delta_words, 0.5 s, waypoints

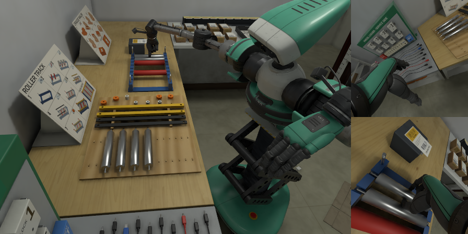R -138 665 1479, 5 97 -25, -7 25 97, 16, tips 21 28 123, 15 73 126, 6 45 63, -10 43 56, -22 42 51. L 274 408 371, 0 100 0, 96 0 28, 96, tips 15 12 123, 21 -106 124, 4 -106 125, -13 -107 122, -28 -104 102. Base. Camera 710, 3 62 78, 100 -4 0

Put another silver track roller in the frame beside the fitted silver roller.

R up 1 away 1 tipaway 0 open 9t499492501i500500500m500500500r500500500l500500500 L down 1 near 1 ccw 1 B500500500
